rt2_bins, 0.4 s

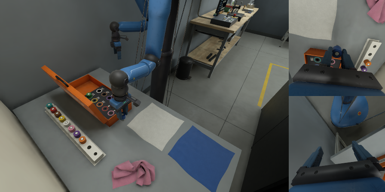R 190 -210 132, 0 0 -100, 0 100 0, 94. L 362 422 137, 0 0 -100, 91 43 1, 31. Base. Camera 474 871 701, -33 -64 -69, -90 43 4

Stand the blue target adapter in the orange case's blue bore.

0 128 128 128 128 128 128 0 111 70 131 128 128 128 255 128 128 128
